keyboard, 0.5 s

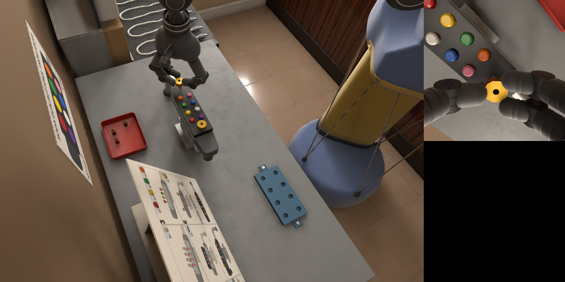R -55 594 531, -1 100 0, -92 -1 38, 12, tips 0 -19 158, 15 16 160, -15 16 160. Base. Camera 769, 5 86 50, 100 -6 0

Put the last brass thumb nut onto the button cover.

> d2 f6 s1 i1 j1 x12
